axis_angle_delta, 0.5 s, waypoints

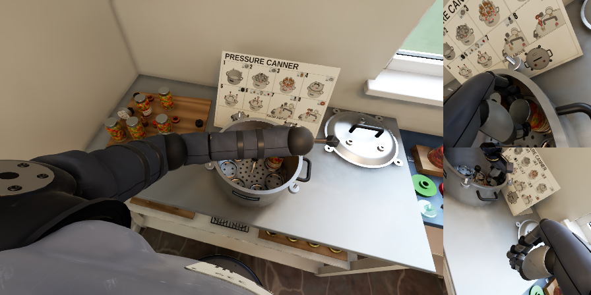R 450 -350 283, -1 1 -100, 64 76 0, 0, tips 14 42 123, 23 49 125, 6 50 125, -10 42 60, -21 40 54. L 555 20 113, -1 1 -100, -91 -42 0, 38, tips 15 -18 124, 24 -71 125, 6 -72 125, -10 -42 56, -22 -42 51. Base. Head 25 57. Camera 114 30 724, 50 23 -84, 43 -91 0

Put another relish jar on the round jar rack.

right position: 0.0 0.0 0.0; gripper: 0.0; thumb: 0.0 0.2 -0.1; index: -0.1 -0.2 0.0; middle: 0.1 -0.2 -0.1; ring: 0.0 0.0 0.0; little: 0.0 0.0 0.0
left position: 0.0 -0.1 -0.2; rotation: -0.92 -0.38 -0.01 0.5; gripper: 2.5; thumb: 0.1 0.0 0.0; index: 0.0 0.1 0.0; middle: 0.0 0.1 0.0; ring: 0.0 0.0 0.0; little: 0.1 0.1 0.1
base: 0.0 0.0 0.0
